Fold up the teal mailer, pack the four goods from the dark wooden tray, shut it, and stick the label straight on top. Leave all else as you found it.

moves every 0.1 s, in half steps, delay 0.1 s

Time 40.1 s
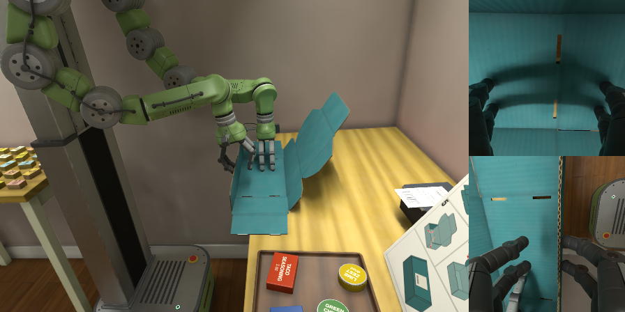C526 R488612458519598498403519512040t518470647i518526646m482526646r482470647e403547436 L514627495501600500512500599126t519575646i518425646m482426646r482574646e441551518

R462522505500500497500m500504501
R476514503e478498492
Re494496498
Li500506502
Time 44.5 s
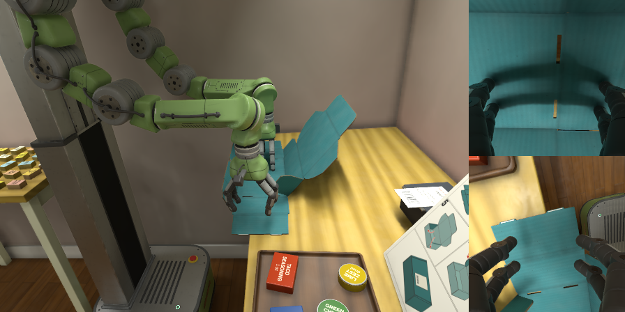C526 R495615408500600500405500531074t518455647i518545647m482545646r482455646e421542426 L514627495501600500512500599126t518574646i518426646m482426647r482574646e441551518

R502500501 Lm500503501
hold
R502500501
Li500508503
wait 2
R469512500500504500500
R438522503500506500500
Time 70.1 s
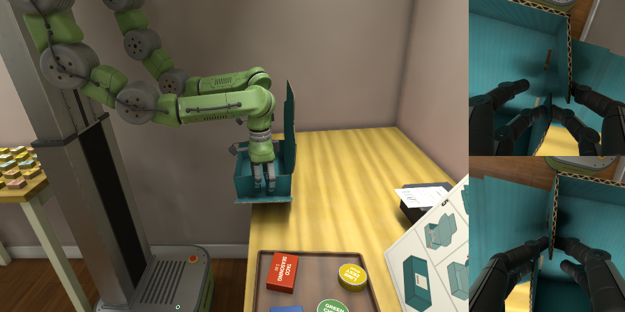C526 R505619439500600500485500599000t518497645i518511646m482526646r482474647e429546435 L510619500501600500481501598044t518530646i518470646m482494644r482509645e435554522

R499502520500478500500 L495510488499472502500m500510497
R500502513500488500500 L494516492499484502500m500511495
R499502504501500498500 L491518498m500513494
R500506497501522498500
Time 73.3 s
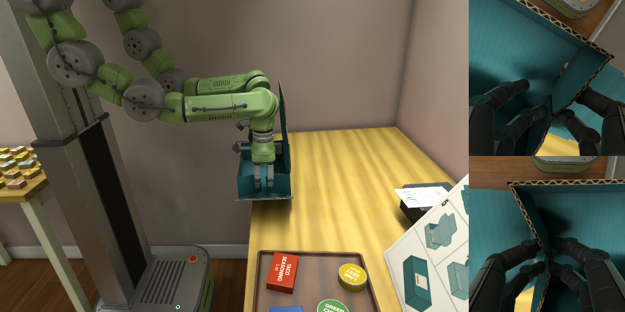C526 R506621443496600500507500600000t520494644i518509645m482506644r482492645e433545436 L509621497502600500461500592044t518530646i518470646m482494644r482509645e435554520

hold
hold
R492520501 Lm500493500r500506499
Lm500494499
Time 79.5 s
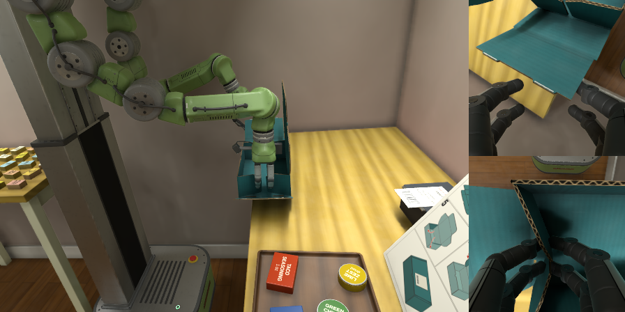C526 R506621443496600500506500600000t520494644i518509645m482507644r482492645e433545436 L503601530540592498411538476061t519539647i518462646m482462646r482538646e403560530

L511480425506524536500t500497500
L512486424507536535500t500497500
L513490432508550525500
L513492441507560516500
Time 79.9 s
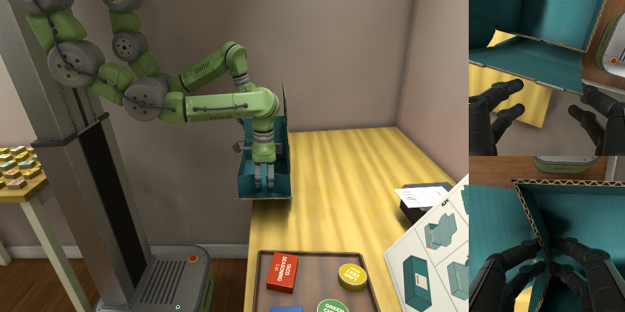C526 R506621443496600500506500600000t520494644i518509645m482507644r482492645e433545436 L504597515517599498402517494060t519538647i518462646m482462646r482538646e421557528

L513496453503568505500
L514500468500574497500t500500499
L518506476496578492500t500502499
L521510478495580491500t500502500i500498501
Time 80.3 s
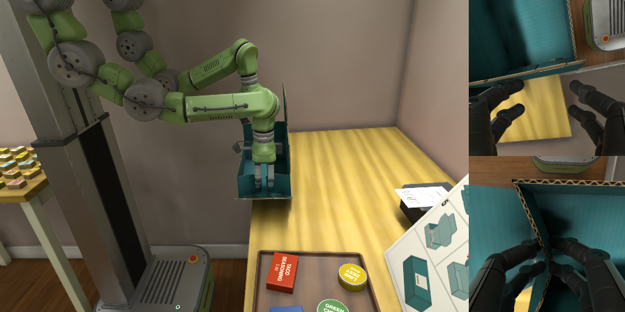C526 R506621443496600500506500600000t520494644i518509645m482507644r482492645e433545436 L507596506510599496410511542057t519536647i518463646m482462646r482538646e429554525

L524516478493578489500
L525520479493578486500i500496501
L526522478494578485500i500495501
L525526477494576485500i500494501
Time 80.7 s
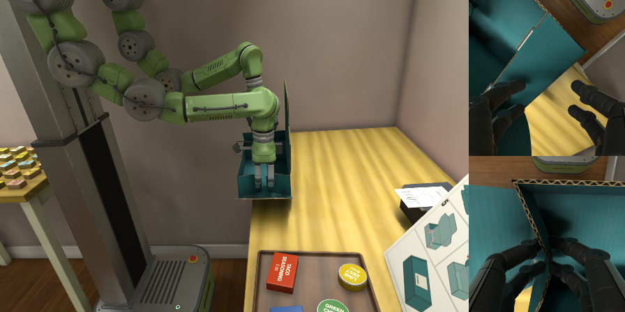C526 R506621443496600500506500600000t520494644i518509645m482506644r482492645e433545436 L513599501513598485450520585056t519538647i518465646m482462646r482538646e431554525

L524528478491566489500i500494501
L521530481490554497500i500493501
L514530483492538504500
L509526486494524508500i500494500
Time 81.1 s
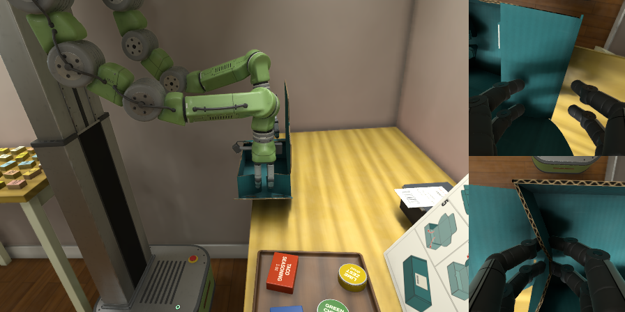C526 R506621443496600500506500600000t520494644i518509645m482506644r482492645e433545436 L518604496509596473498527596059t519538647i518463647m482462646r482538646e437553525

L503522487498510509500
L499520486503504503500
L497524487508500499500i500499500
L499524492514500499500
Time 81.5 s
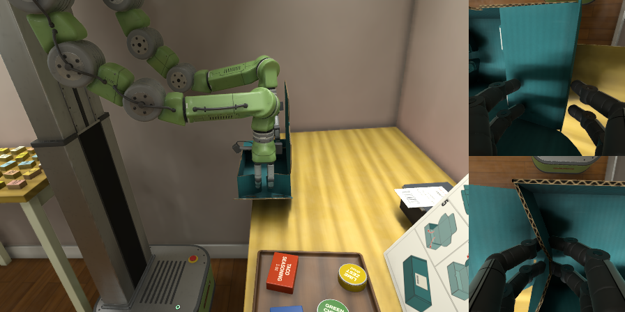C526 R506621443496600500507500600000t520494644i518509645m482506644r482492644e433545436 L519609493501595470508530595064t519538647i518458647m482462646r482538646e442551524

L500526494517500499500i500503500
L498528496517498499500i500504500
L498520496511498499500m500500501
hold
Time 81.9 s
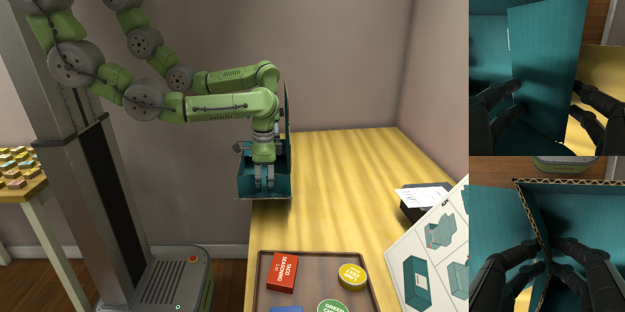C526 R506621442496600500506500600000t520494644i518509645m482506644r482492645e433545436 L519614492502598480508520598062t519538647i518460647m482462646r482538646e443550522

hold
L500514503t500495500i500507500m500506500r500494500
L499522507t500493499i500510499m500510499r500490499
L501524508t500493499
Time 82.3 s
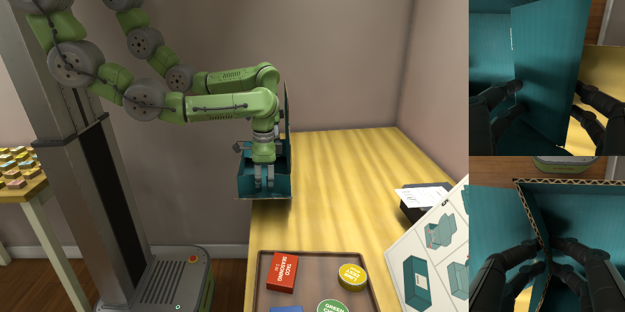C526 R506621442496600500506500600000t520494644i518509645m482506644r482492645e433545436 L519616492502598482508518598060t519538647i518462647m482463647r482537646e443550521

L499524507m500509498
L499524507t500496500i500508499r500495500
L499524507t500496500i500507499m500508499r500494500
L499524507t500492499i500511498m500511498r500490499
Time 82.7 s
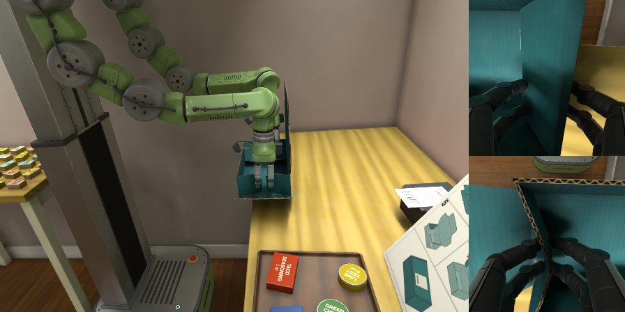C526 R506621442496600500506500600000t520494644i518509645m482506644r482492645e433545436 L519620494502598482508518598047t519532646i518469646m482469645r482530645e443551522

L499522504t500491498i500510498m500512498r500488498
L499516502t500490498i500510498m500511498r500487497
Lt500491499i500509499m500510499r500487498
Lt500492499m500509498r500488498
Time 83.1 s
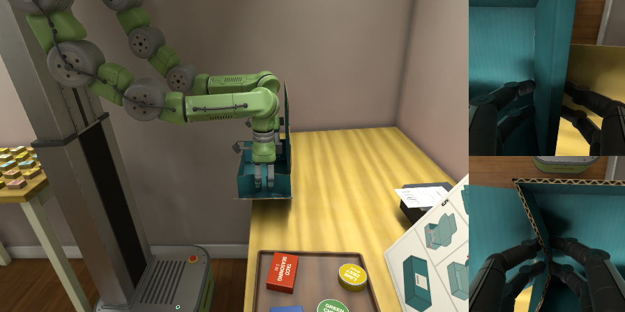C526 R506621443496600500506500600000t520494644i518509645m482506644r482491645e433545436 L519623495502598482508517598029t519525644i518479644m482479644r482523644e443551522

Lt500495499i500504499m500506499r500491499
Lt500498500i500499500m500501500r500496500
L497506495t500491498i500506498m500508497r500487497
L497506497i500508497m500510496r500486496
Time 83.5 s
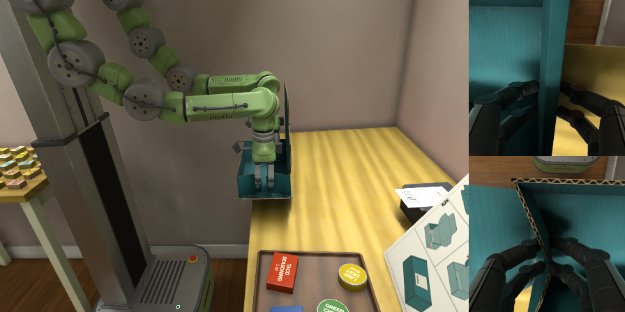C526 R506621443496600500506500600000t520494644i518509645m482506644r482491645e433545436 L519623496502598483508517598023t519522644i518483644m482483644r482520644e443551522

L497506500t500486496i500514495m500516494r500481494
L498504499t500486496i500513496m500515495r500481495
L497502497t500486496i500511496m500514495r500481494
L498500496t500487496i500509497m500512495r500482494
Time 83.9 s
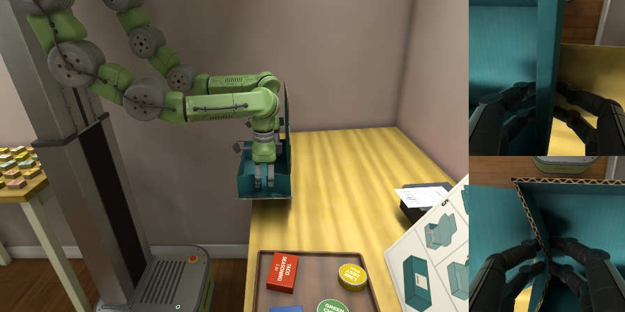C526 R506621443496600500506500600000t520494644i518509644m482506644r482491645e433545436 L519624497502599483508517598007t519515643i518492641m482491642r482513642e443551523

L498500496t500487495i500509496m500513494r500481493
L497500497t500487495i500511495m500515493r500481492
L497498497t500487494i500513494m500517492r500480491
L498496499t500486493i500514493m500518490r500480490
